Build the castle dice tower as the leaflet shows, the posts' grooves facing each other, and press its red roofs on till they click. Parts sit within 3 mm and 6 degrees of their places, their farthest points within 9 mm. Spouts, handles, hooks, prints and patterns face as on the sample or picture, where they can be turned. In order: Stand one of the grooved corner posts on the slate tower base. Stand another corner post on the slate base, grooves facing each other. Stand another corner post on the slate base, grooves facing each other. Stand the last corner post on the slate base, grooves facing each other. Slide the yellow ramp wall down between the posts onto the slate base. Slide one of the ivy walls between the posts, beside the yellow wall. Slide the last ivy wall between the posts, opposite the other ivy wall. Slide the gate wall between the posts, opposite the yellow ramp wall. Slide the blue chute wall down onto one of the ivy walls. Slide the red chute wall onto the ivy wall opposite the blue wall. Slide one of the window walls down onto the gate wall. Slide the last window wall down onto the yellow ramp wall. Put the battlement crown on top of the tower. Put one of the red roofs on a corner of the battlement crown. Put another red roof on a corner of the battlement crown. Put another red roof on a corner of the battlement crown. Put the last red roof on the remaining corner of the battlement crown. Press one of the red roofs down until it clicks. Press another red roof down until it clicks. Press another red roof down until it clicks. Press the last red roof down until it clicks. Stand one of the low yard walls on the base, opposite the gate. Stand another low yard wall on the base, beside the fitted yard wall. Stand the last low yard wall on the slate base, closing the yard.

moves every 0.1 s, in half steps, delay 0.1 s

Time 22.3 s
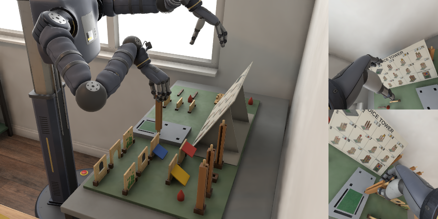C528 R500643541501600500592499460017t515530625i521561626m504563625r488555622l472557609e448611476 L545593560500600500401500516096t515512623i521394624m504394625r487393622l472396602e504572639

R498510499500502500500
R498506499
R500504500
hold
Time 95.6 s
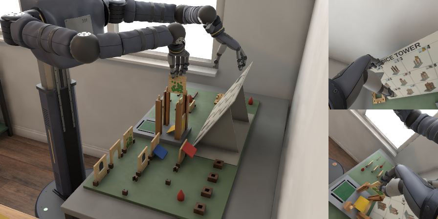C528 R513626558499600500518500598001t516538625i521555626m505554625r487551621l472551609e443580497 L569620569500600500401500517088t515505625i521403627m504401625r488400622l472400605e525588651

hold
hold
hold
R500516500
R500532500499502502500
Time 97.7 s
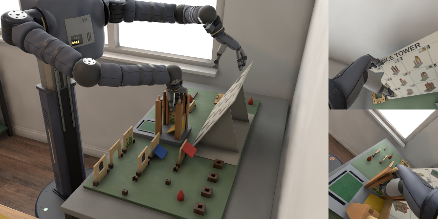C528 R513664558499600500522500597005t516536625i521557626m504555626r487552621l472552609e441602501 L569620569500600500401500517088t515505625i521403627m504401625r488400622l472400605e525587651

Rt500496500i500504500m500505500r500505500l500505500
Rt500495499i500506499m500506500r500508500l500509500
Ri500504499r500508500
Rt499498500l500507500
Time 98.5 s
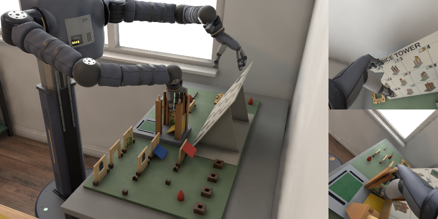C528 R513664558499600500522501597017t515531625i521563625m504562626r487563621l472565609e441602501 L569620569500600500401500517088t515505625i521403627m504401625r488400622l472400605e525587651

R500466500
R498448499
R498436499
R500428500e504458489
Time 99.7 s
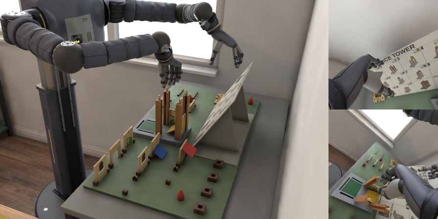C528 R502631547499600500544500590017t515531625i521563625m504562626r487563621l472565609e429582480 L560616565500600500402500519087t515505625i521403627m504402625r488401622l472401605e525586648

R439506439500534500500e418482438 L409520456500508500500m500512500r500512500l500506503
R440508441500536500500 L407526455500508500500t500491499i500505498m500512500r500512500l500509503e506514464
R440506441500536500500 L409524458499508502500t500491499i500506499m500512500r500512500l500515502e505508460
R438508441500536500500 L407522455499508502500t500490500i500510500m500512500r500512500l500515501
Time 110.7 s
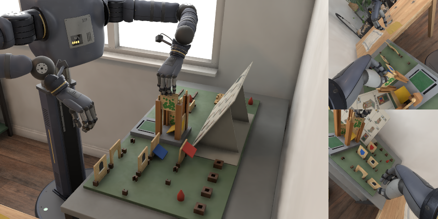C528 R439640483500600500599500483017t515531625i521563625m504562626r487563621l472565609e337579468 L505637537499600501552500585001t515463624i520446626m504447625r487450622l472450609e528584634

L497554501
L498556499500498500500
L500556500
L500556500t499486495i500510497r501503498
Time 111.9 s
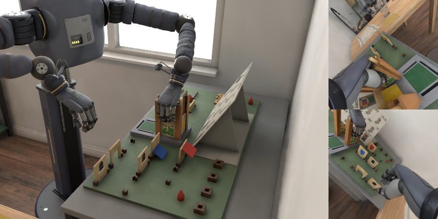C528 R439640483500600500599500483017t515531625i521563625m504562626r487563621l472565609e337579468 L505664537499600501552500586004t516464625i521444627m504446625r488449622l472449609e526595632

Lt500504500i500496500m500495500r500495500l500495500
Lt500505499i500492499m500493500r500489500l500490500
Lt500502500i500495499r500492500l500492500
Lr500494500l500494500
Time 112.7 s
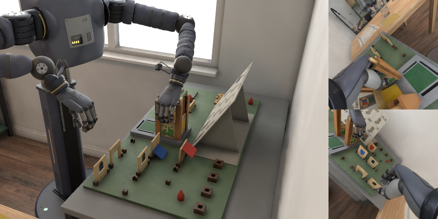C528 R439640483500600500599500483017t515531625i521563625m504562626r487563621l472565609e337579468 L505664537499600501552500586016t515469625i521437625m504438625r487437622l472435609e526595632

hold
R500500487 L500484500
R502500471 L500464500
R504498451 L500444500
R505500436 L498430499
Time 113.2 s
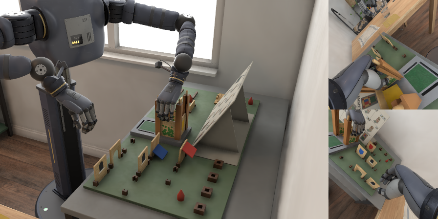C528 R439640478500600500599500483017t515531625i521563625m504562626r487563621l472565609e337579468 L505659537499600501552500586016t515469625i521438625m504438625r487437622l472435609e527592633

R504500432 L499426502
R503500436 L500424500e504464506
R504500453 L498424499500502500500e504464501
R503500473 L495430496500506500500e503468497
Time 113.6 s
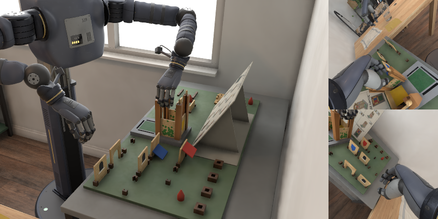C528 R440640464500600500599500483017t515531625i521563625m504562626r487563621l472565609e337579468 L505642537499600500552500586016t515469625i521438625m504438625r487437622l472435609e528585634

R500500487 L484454486500518500500
L471482475500530500500
L464506471500536500500
L462520470500538500500
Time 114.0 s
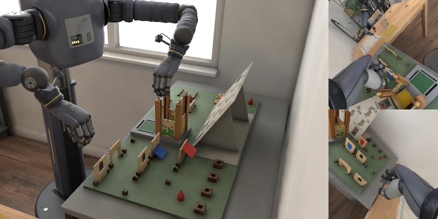C528 R440640462500600500599500483017t515531625i521563625m504562626r487563621l472565609e338579467 L499634532500600500568500573016t515469625i521438625m504438625r487437622l472435609e528584626

L462524470500538500500
L463524472500536500500
L463526472500536500500
L464526471500538500500e485514440
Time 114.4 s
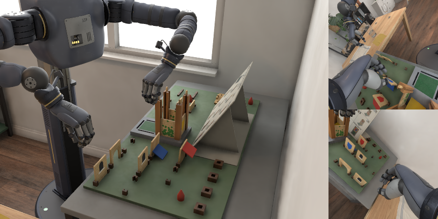C528 R440640462500600500599500483017t515531625i521563625m504562626r487563621l472565609e338579467 L491640526500600501586500551016t515469625i521438625m504438625r487437622l472435609e526589612

L464528471500538500500e481516438
L464528471500536500500e477516437
L463526472500536500500
L463526472498538499500
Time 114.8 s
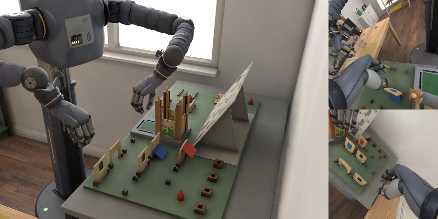C528 R440640461500600500599500483017t515531625i521563625m504562626r487563621l472565609e338579467 L484645520500600501596500528016t515469625i521438625m504438625r487437622l472435609e521592598

L463528472498538499500
L464526471500536500500
L464526471500536500500
L464528471500538500500
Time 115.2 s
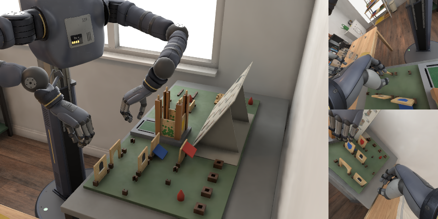C528 R440640462500600500599500483017t515531625i521563625m504562626r487563621l472565609e338579467 L475651513500600500600500499016t515469625i521438625m504438625r487437622l472435609e513596584

L463528472498538499500
L461528472498536499500e447504439
L463530472500536500500
L465530473500534500500
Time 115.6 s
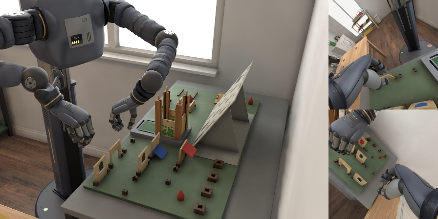C528 R440640462500600500599500483017t515531625i521563625m504562626r487563621l472565609e338579467 L466659506500600500594500467016t515469625i521438625m504438625r487437622l472435609e500598570

L473530480498526499500
L485526488498516499500
L495514496500508500500
hold
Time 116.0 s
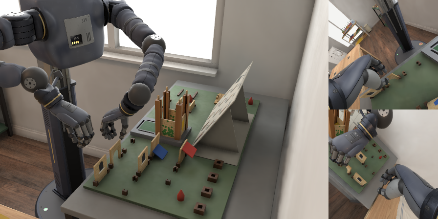C528 R440640461500600500599500483017t515531625i521563625m504562626r487563621l472565609e338579467 L462664503500600500589500454016t515469625i521438625m504438625r487437622l472435609e492600563

L500500500
hold
hold
L500512500
L502526501
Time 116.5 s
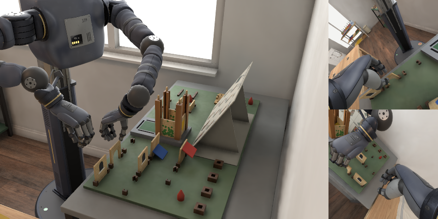C528 R440640462500600500599500483017t515531625i521563625m504562626r487563621l472565609e338579467 L462665503500600500589500454016t515469625i521438625m504438625r487437622l472435609e491601563

L502530501
L502524501
L500514500
hold
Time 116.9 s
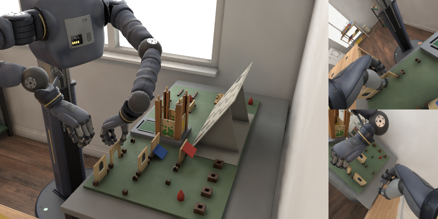C528 R440640462500600500599500483017t515531625i521563625m504562626r487563621l472565609e338579467 L463670503500600500589500454016t515469625i521438625m504438625r487437622l472435609e489604563

L500500500
Lt500495500i500504500m500503501r500504500l500505500
Lt500494500i500505500m500504501r500505500l500506500
Lt500494500i500506500m500505500r500505500l500506500
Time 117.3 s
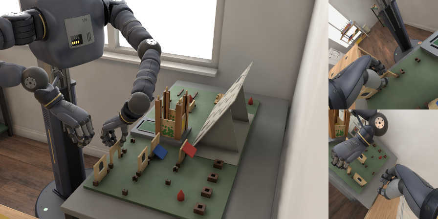C528 R440640462500600500599500483017t515531625i521563625m504562626r487563621l472565609e338579467 L463670503500600500589500454010t515465625i521441626m504440626r487440622l472439609e489604563

Lt500494500i500506500m500506500r500505500l501506500
Lt500495500i500506500m500506500r500505500l501506500
Lt500500499i500501500m500506500r500505500
Lt500493498i500504498m500501499r500506500l500504500
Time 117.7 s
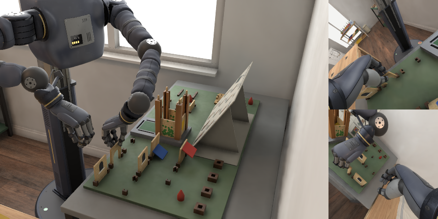C528 R440640462500600500599500483017t515531625i521563625m504562626r487563621l472565609e338579467 L462670503500600500589500454003t515463625i521445627m504446626r487446622l473446610e489604563

Lt501487495i500506497
Lt501481494i499508497m500501498
Li499509497m500503498r501504498
hold
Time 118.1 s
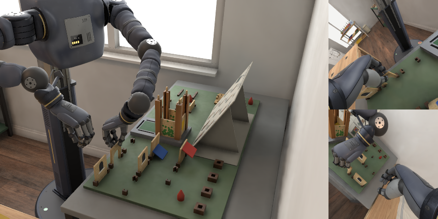C528 R440640462500600500599500483017t515531625i521563625m504562626r487563621l472565609e338579467 L462670503500600500589500454001t516461625i521445626m504445625r487448622l472449610e489604563

Lt501484494
L500500500501498498500
hold
hold
L500484500
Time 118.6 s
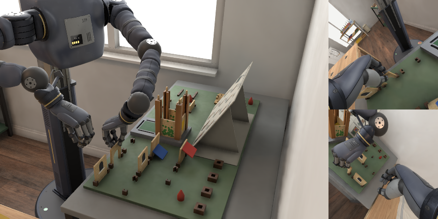C528 R440640462500600500599500483017t515531625i521563625m504562626r487563621l472565609e338579467 L462670503500600500589500454001t516461625i521445626m504446625r487448622l472449610e489604563

L502464501
L506442506e530468510
L512430515499500502500e541460516
L525426532499502502500
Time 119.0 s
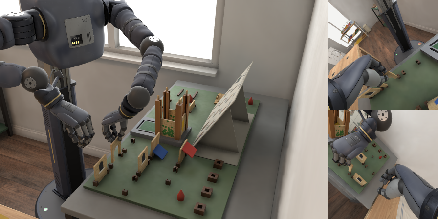C528 R440640461500600500599500483017t515531625i521563625m504562626r487563621l472565609e338579467 L464659504500600500589500454001t516461625i521444626m504446625r488449622l472449610e495597565

L539428547502504501500
L550430557502504501500
L553430561501504503500
L553432562501504503500e557464562
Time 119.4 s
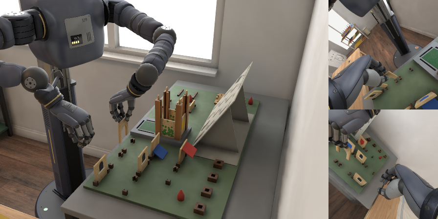C528 R440640462500600500599500483017t515531625i521563625m504562626r487563621l472565609e338579467 L472645514500600500588500452001t516461625i521444626m504446625r488449622l472449610e509591576

L552432564e551460560
L553430562502504501500e543466559
L554430563e539468560
L556434566501504503500t500484494i499511496m501502499e535468563
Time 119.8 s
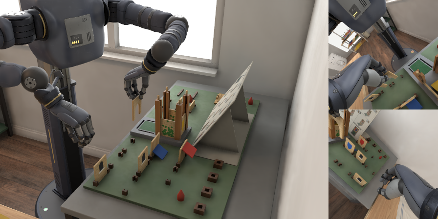C528 R440640462500600500599500483017t515531625i521563625m504562626r487563621l472565609e338579467 L485627530499600500586501449001t516461625i521444626m504446625r488449622l472449610e519582590

L556440566503504503500e532458562
L561452570504504501500e525454562
L562466572502506501500e523468567
L557488568e518472563
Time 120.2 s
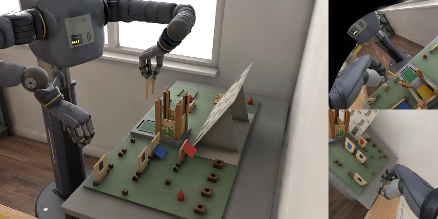C528 R440640462500600500599500483017t515531625i521563625m504562626r487563621l472565609e338579467 L496617544498600501585502447001t516461625i520444626m504446625r488450622l472449610e525574606

L548510557502504501500e513482555
L527524533e507504530
L508524507e502508507
L499518497
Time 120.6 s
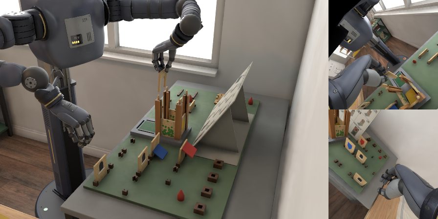C528 R441640462500600500599500483017t515531625i521563625m504562626r487563621l472565609e338579467 L505620554497600501583503445001t516461625i520444626m504446625r488450622l472449610e527573613

L499506497
hold
hold
hold
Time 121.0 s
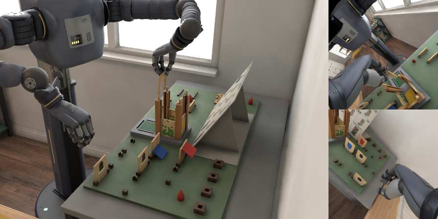C528 R440640462500600500599500483017t515531625i521563625m504562626r487563621l472565609e338579467 L504621554497600502583503445001t516461625i520444626m504446625r488450622l472449610e527573613

hold
R500500500 Lt499485495i500511496m500501500
hold
hold
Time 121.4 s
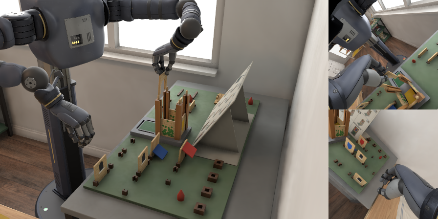C528 R440640462500600500599500483017t515531625i521563625m504562626r487563621l472565609e338579467 L505621554497600502583503445001t516461625i521444626m504446625r488450622l472449610e527573613

hold
L497508501501500498500
L494514500500500494500
L494514500500500494500
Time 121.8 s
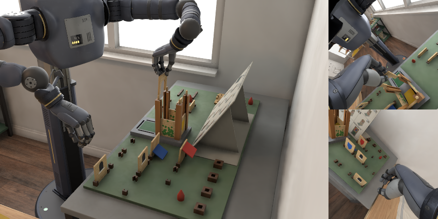C528 R441640462500600500599500483017t515531625i521563625m504562626r487563621l472565609e338579467 L504623554500600502583501445001t516461625i521444626m504446625r488450622l472449610e527574613

L498512499501500496500
L500510500
L500506500
L500504500
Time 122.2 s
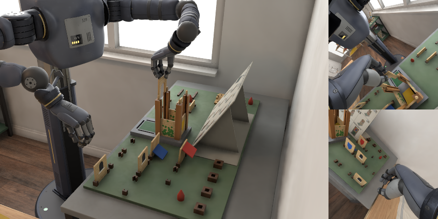C528 R441640462500600500599500483017t515531625i521563625m504562626r487563621l472565609e338579467 L504625554501600503583501445001t516461625i521444626m504446625r488450622l472449610e527574612

hold
L499504502
L499506502
L500504500
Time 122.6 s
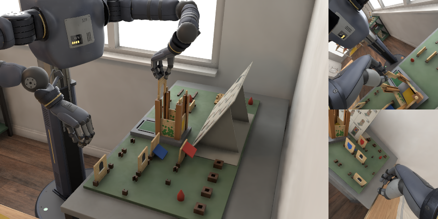C528 R441640462500600500599500483017t515531625i521563625m504562626r487563621l472565609e338579467 L504626554501600503583501445001t516461625i521444626m504446625r488450622l472449610e527575613

L500504500
hold
hold
hold
L500516500
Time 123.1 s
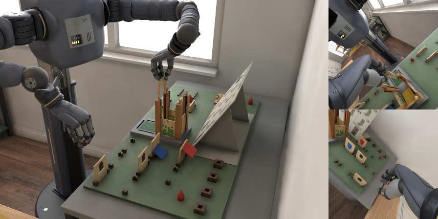C528 R441640462500600500599500483017t515531625i521563625m504562626r487563621l472565609e338579467 L504626554501600503583501445001t516461625i521444626m504446625r488450622l472449610e527575612

L500532500
L500546500
L500552500e499522502
L500556500500498500500e499520502
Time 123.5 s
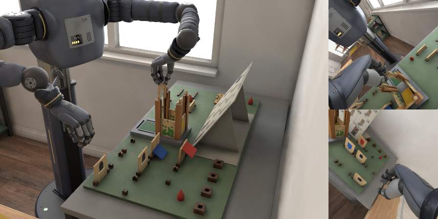C528 R441640462500600500599500483017t515531625i521563625m504562626r487563621l472565609e338579467 L504634554501600503583501445001t516461625i521444626m504446625r488450622l472449610e527580612

L500556500e499520497
L500556500
L502554501500498500500
L502556501
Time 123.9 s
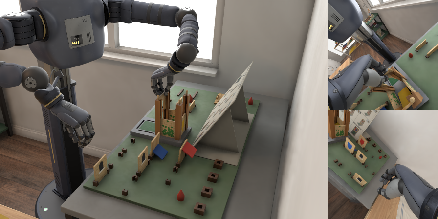C528 R440640462500600500599500483017t515531625i521563625m504562626r487563621l472565609e338579467 L504648554501600503584501446001t516461625i521444626m504446625r488450622l472449610e526585611

L500554500
L500554500
L500550500498498499500
L500538500e496516499
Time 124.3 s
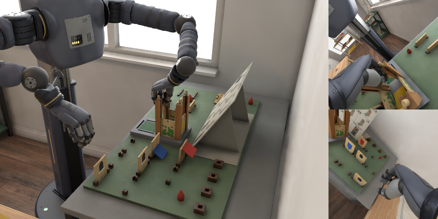C528 R441640462500600500599500483017t515531625i521563625m504562626r487563621l472565609e338579467 L504660554501600503585501447001t516461625i521444626m504446625r488449622l473449610e525592610

L500524500t499488496i500508497r500502499e498504495
L499512502t500496499i500503499m500501500r500501500
Lt500501500i500499500m500499500r500499500l500499500
Lt500502500i499498500m500498500r500498500l500497500
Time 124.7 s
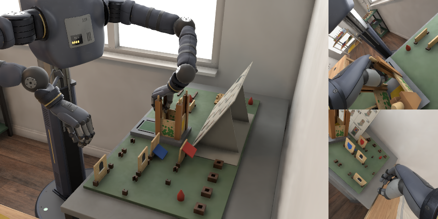C528 R441640462500600500599500483017t515531625i521563625m504562626r487563621l472565609e338579467 L504664554501600502585500447003t516462625i521443626m504445626r487449622l473449610e525593610

Lt500503500i500497500m500496500r500496500l500496500
Lt500504500i500496500m500495500r500495500l500495500
Lt499506500i500495500m500494500r500490500l500492500
Lt499504499i500497499
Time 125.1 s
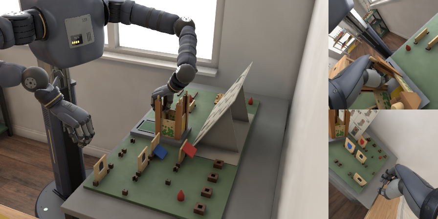C528 R441640462500600500599500483017t515531625i521563625m504562626r487563621l472565609e338579467 L504664554501600502585500447011t516466625i521440626m504441625r487444622l473444609e525593610

Ll500494500
Ll500496500
L500500500
hold
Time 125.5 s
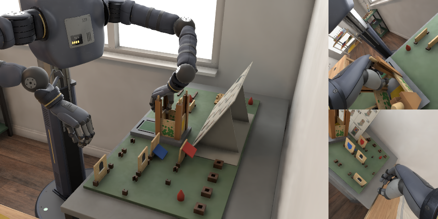C528 R441640462500600500599500483017t515531625i521563625m504562626r487563621l472565609e338579467 L504664554501600502585500447016t515469624i521437625m504438626r487437622l473436610e525593610

hold
L500484500
L500464500
L500446500
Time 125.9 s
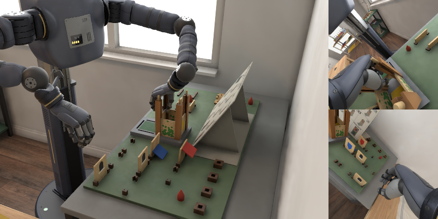C528 R441640462500600500599500483017t515531625i521563625m504562626r487563621l472565609e338579467 L504660554501600502585500447016t515469624i521437625m504438626r487437622l473436610e525591611

L499434502
L500428500e506462506
L500428500
L500426500
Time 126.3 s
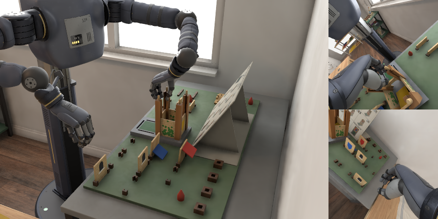C528 R440640462500600500599500483017t515531625i521563625m504562626r487563621l472565609e338579467 L504645554501600502585500447016t515469624i521437625m504437626r487437622l473436610e527584612

L500430494
L493448464499498502500
L488468430499496502500e484486437
L485492408500496500500e474490417
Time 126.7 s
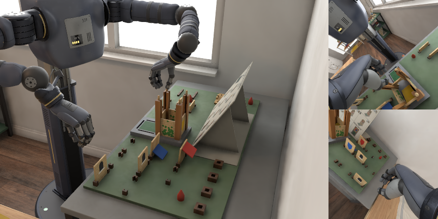C528 R441640462500600500599500483017t515531625i521563625m504562626r487563621l472565609e338579467 L503633546500600502586501448016t515469624i521437625m504437626r487437622l473436610e525579606

L485512402498494499500
L485542414497494501500
L487568432497496501500
L492586444498496499500
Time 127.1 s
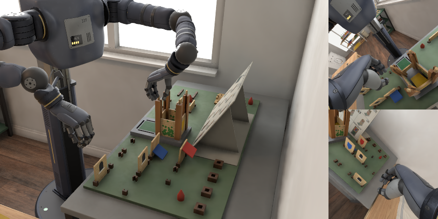C528 R440640462500600500599500483017t515531625i521563625m504562626r487563621l472565609e338579467 L500643525499600501588501452016t515469624i521437625m504437626r487437622l473436610e517584588

L492590451e458542445
L492586457498498499500e457540453
L493578464e455542457
L497558478498498499500e468530470
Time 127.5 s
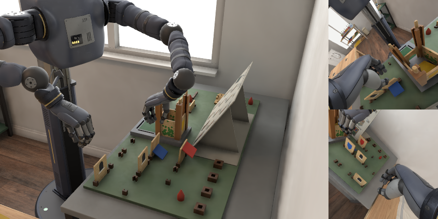C528 R440640461500600500599500483017t515531625i521563625m504562626r487563621l472565609e338579467 L499659517499600501588501453016t515469624i521437625m504437626r487437622l473436610e508594576

L499534489
L501516498
hold
L500500500
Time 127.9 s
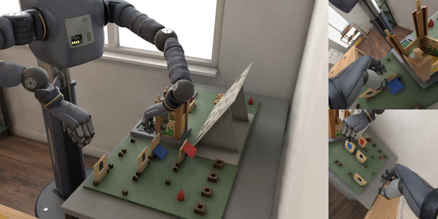C528 R441640462500600500599500483017t515531625i521563625m504562626r487563621l472565609e338579467 L498664516499600500589501454016t515469624i521437625m504437626r487437622l473436610e505596574

hold
hold
hold
hold
L502512501
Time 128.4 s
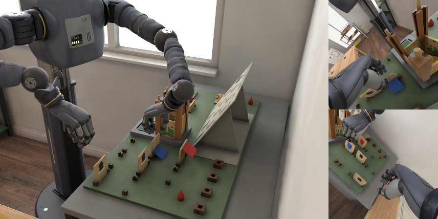C528 R441640462500600500599500483017t515531625i521563625m504562626r487563621l472565609e338579467 L498664515500600500589500454016t515469624i521437625m504437626r487437622l473436610e505596574

L502526501
L500530500
L501524498
L500514500
